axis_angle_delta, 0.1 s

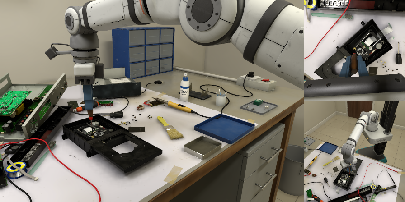R 538 564 128, 1 0 -100, 99 16 1, 15. Camera -95 372 363, 94 2 -33, 3 -100 1

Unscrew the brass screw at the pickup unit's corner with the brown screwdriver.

position: 0.2 0.2 -0.1; rotation: 0.00 0.00 -1.00 29.5; gripper: 0.6
